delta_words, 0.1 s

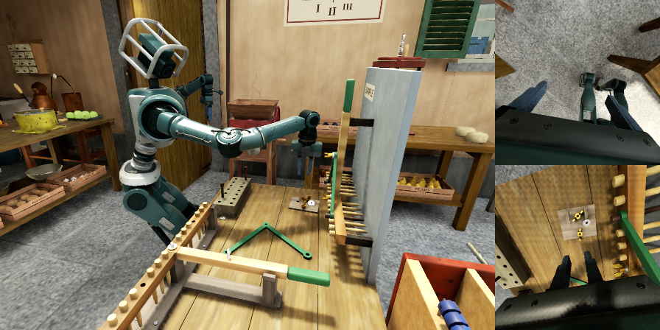R 220 397 926, -1 100 0, 96 1 -27, 26. L -234 293 1542, 0 100 0, 28 0 -96, 110. Base. Camera 571, 0 37 93, 100 1 0

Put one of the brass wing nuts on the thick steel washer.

R right 10 down 38 away 7 tipright 1 L right 0
